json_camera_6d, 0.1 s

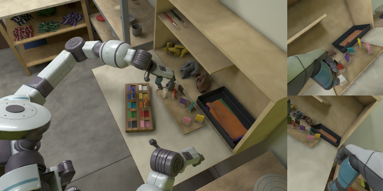R 171 300 952, 1 60 80, 90 -34 25, 74, tips 21 10 153, 30 105 154, 5 106 155. L 122 -51 1277, 6 59 80, -98 20 -8, 20, tips 21 -38 153, 30 -78 155, 6 -79 155. Base. Camera 1088, 0 -61 -80
{"right": {"position": [0.171, 0.300, 0.952], "rotation": [-0.427, -0.719, 0.549, 0.904, -0.343, 0.254], "gripper": 0.074, "thumb": [0.021, 0.010, 0.153], "index": [0.030, 0.105, 0.154], "middle": [0.005, 0.106, 0.155]}, "left": {"position": [0.122, -0.051, 1.277], "rotation": [0.207, 0.780, -0.590, -0.977, 0.199, -0.080], "gripper": 0.020, "thumb": [0.021, -0.038, 0.153], "index": [0.030, -0.078, 0.155], "middle": [0.006, -0.079, 0.155]}, "base": [0.000, 0.000, 0.000]}

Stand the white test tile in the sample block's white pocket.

{"right": {"position": [0.171, 0.300, 0.952], "rotation": [-0.427, -0.720, 0.548, 0.904, -0.343, 0.254], "gripper": 0.074, "thumb": [0.021, 0.010, 0.153], "index": [0.030, 0.105, 0.154], "middle": [0.005, 0.106, 0.155]}, "left": {"position": [0.126, -0.043, 1.289], "rotation": [0.207, 0.780, -0.591, -0.977, 0.199, -0.080], "gripper": 0.020, "thumb": [0.021, -0.037, 0.153], "index": [0.030, -0.079, 0.155], "middle": [0.006, -0.079, 0.155]}, "base": [0.000, 0.000, 0.000]}
